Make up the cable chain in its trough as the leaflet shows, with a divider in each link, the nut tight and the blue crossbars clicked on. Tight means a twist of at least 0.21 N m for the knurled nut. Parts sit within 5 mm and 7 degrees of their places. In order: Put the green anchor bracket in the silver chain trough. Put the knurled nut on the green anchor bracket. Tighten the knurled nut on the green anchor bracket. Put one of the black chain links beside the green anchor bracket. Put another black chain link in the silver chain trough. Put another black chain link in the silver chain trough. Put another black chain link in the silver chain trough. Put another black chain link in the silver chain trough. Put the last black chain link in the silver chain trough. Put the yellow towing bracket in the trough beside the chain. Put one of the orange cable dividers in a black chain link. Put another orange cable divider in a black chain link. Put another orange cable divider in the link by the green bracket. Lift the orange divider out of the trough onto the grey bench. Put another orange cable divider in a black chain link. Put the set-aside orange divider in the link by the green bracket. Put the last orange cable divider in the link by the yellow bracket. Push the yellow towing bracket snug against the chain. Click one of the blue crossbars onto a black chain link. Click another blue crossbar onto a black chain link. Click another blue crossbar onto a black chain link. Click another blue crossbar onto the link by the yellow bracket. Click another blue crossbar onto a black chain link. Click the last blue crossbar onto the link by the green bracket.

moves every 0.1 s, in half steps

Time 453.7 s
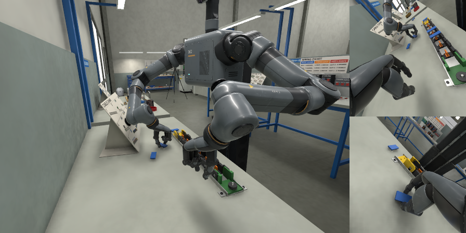C514 R480597467501600501581499558010t517527623i525564624m506544574r487541566e446512523 L517570363497600503562504422012t517474623i525434625m506456575r487460567e607522384

Rt502517495i499484494m500500497
Rt503517495i499484494m500500497r500500497
Rt503517495i499484494m500500497r500500497
R500498500m500500497
R500486500t504517495m500500497r500500497
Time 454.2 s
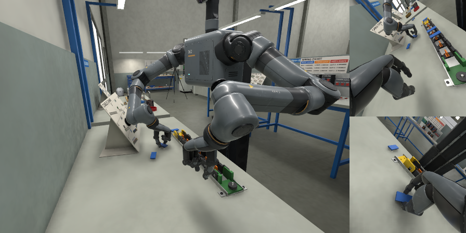C514 R480596467501600501581499558009t515528623i525563624m506544569r487541561e446512523 L517570363497600503562504422012t517474623i525434625m506456575r487460567e607522384

R502468499
R512450482498498508500m500500497r500501497
R527436458493492519500
R546438435485480527500m500500497r500501498
R559450424475468531500
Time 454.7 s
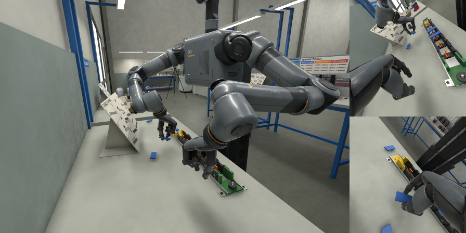C514 R487582456485599491573517566009t515529623i525563624m506544564r487542557e444507516 L517570363497600503562504422012t517474623i525434625m506456575r487460567e607522384

R564460427466454525500
R564468442461442514500
R559474470467432501500
R554480497480428492500
R549488530504432492500
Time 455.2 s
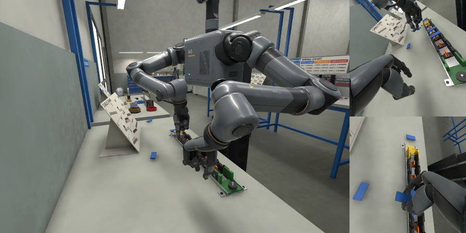C514 R504574446497591459525540588009t515529623i525563624m506544564r487542557e445501502 L517570363497600503562504422012t517474623i525434625m506456575r487460567e607522384

R546498553529436497500
R543508567552450508500t506517495m500501500r500501500
R539518572562468523500
R534528569561482533500
R528536559555492538500e581528416
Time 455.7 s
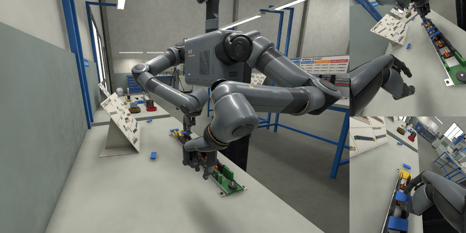C514 R514579466490599507489492599009t517528623i525563624m506545564r486543557e457505483 L517570363497600503562504422012t517474623i525434625m506456575r487460567e607522384

R516536538536498529500e562522446
R505532514e531518481
R501520504e509508496
R498508501500502500500e502502499
Re500500500
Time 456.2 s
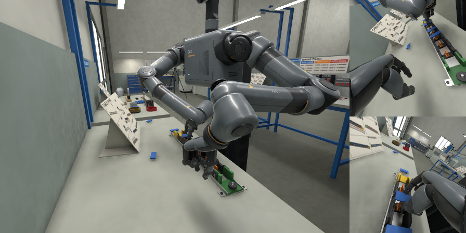C514 R515585469480596518491480598009t517528623i525563624m506545564r486543557e465508475 L517570363497600503562504422012t517474623i525434625m506456575r487460567e607522384

hold
hold
hold
hold
R498500501504500502500
R497502499505502504500
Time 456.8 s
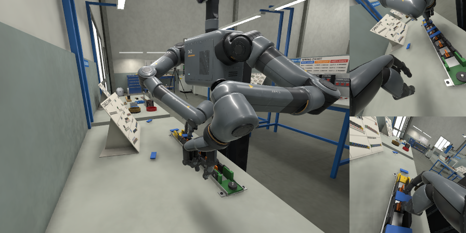C514 R515585469480596519491479597009t517528623i525563624m506545564r486543557e466508475 L517570363497600503562504422012t517474623i525434625m506456575r487460567e607522384

R499504498
R500508500
R499508503
R499506503t503517495
R500506500
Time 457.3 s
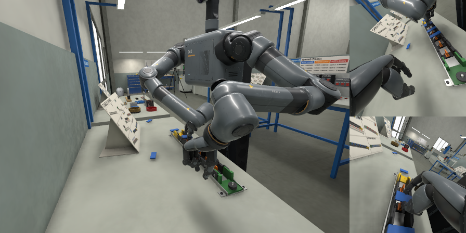C514 R514587470479596520492478597009t517528623i525563624m506545564r486543557e466509475 L517570363497600503562504422012t517474623i525434625m506456575r487460567e607522384

hold
R500504500
hold
R500502500
R500504500
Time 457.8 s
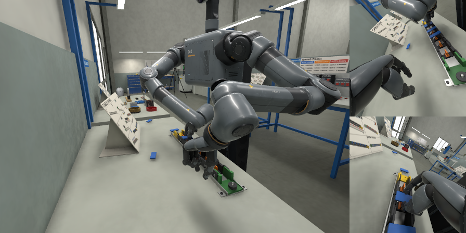C514 R515588469479596520492478597009t516528623i525563624m506545564r486543557e467510475 L517570363497600503562504422012t517474623i525434625m506456575r487460567e607522384

hold
R500500500
hold
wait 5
R501498502
R505498504502500499500
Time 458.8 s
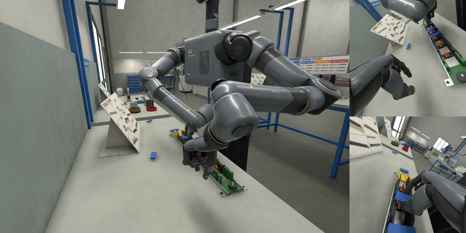C514 R515588470479596520492478597009t516528623i525563624m506545564r486543557e467510475 L517570363497600503562504422012t517474623i525434625m506456575r487460567e607522384

R504498502503500493500
R500500500504502488500
R497502499506502484500
R496504498506502484500
R497504495504502488500
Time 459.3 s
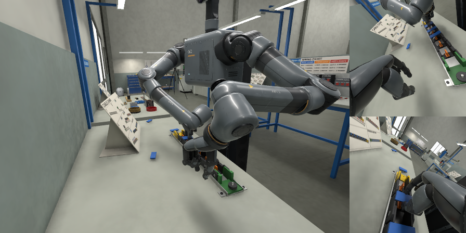C514 R515588469491597525491475596009t516528623i525563624m506545564r486543557e465511477 L517570363497600503562504422012t517474623i525434625m506456575r487460567e607522384

R500502493
R499500496492500496500
R497500499478500493500
R495502503472500490500
R496502505472500490500
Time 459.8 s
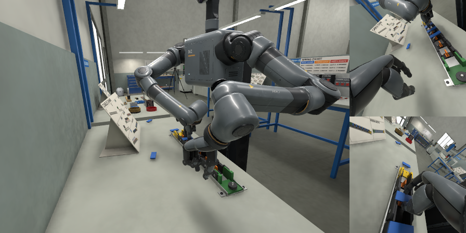C514 R515589469497599512490488599009t517528623i525563624m506545564r486543557e460508481 L517570363497600503562504422012t517474623i525434625m506456575r487460567e607522384

R496502505481500493500
R498504504
R499506503
R499508503
R499508503
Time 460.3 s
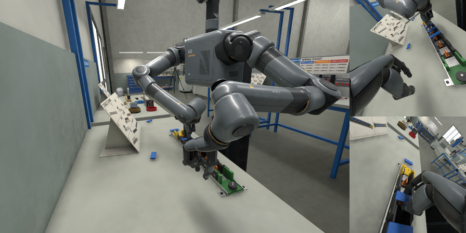C514 R515589469500600504490496599009t517528623i525563624m506545564r486543557e457507484 L517570363497600503562504422012t517474623i525434625m506456575r487460567e607522384

R499510503
hold
R500500500500500500500
R498500501
hold
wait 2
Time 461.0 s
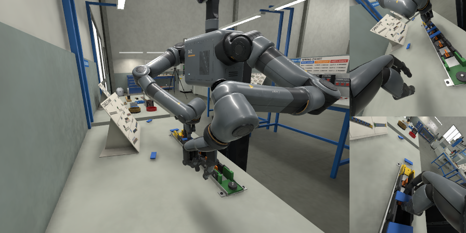C514 R515589469500600503490497599009t516528623i525563624m506545564r486543557e457507484 L517570363497600503562504422012t517474623i525434625m506456575r487460567e607522384

hold
Ri499485495
R498500501t502508498i499493498
Rt500499500i500500499
R498500501i500501500
R498496501t500499500i500501500
R498480501t500498500i500502500
R500466500t500497500i500503500
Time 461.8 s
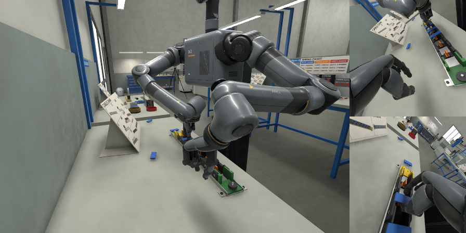C514 R514586469500600503490497599014t516525623i525565624m506545564r486543557e456506484 L517570363497600503562504422012t517474623i525434625m506456575r487460567e607522384

R501474502t501491500i501510501m500499504r500498504
Rt500488500i501513501m500498507r500498506
Rt500490500m500498508r500498507
Rt500495500i500506500m500500506r500499505
R500500500m500501504r500500504
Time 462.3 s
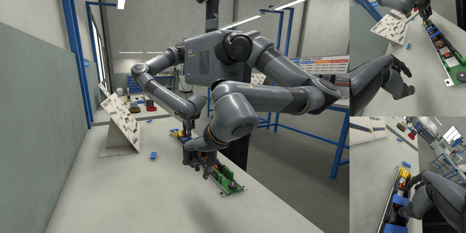C514 R514584469500600504490496599032t516513623i526579625m506543573r487540565e455505484 L517570363497600503562504422012t517474623i525434625m506456575r487460567e607522384

R498496501
R496488505502504499500
R478484525505520497500m500500501
R452484554511540495500
R429488577513556491500
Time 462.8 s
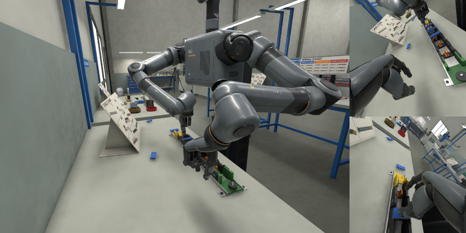C514 R508581477504600509511491599032t516513623i527580625m506544575r487541566e449502494 L517571363497600503562504422012t517474623i525434625m506456575r487460567e607522384

R415494589512566489500
R413498596512570492500
R415500596512570492500
R417498595508570494500
R418498597507570496500
